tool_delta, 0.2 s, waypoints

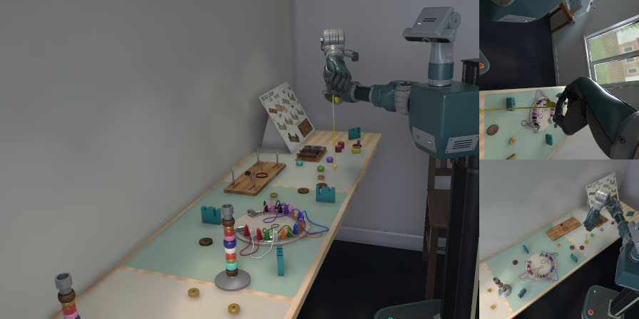R 298 339 1622, -40 90 -17, 40 0 -92, 0, tips 18 40 106, 19 50 108, 7 45 62, -10 44 55, -23 42 50. Base. Camera 699, -2 32 95, 100 6 0

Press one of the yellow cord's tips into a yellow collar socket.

R446576534509514527501t503522484i505479482m500499501r500500501l501500500 B500500500
